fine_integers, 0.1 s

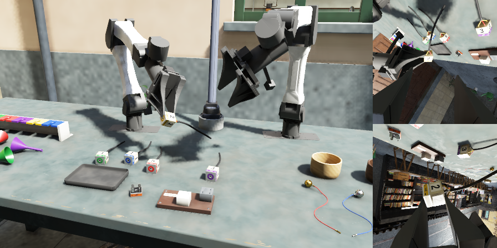R 348 -114 962, 77 47 -42, -61 72 -33, 33. L 341 54 1023, 9 -80 -60, 84 39 -39, 75. Camera 1189 46 1246, -93 -11 -34, -12 99 0
34821,-11395,96218,-8871,18043,1128,3256,34062,5418,102294,11182,21661,-10160,7500

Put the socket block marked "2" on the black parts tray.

35918,-13219,95554,-8037,19294,1165,2256,34019,6014,102283,11191,21695,-10184,7500
